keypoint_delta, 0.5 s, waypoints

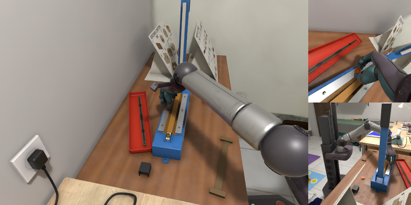R 36 509 665, 0 100 0, -37 0 93, 15, tips 17 33 124, 24 61 125, 6 64 125, -10 43 56, -22 42 51. Base. Camera 596, -2 59 81, 100 4 0

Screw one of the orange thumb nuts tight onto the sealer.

R498498499506500483491500516t499490500i500510500m501508500r500498506l500499504 B500500500
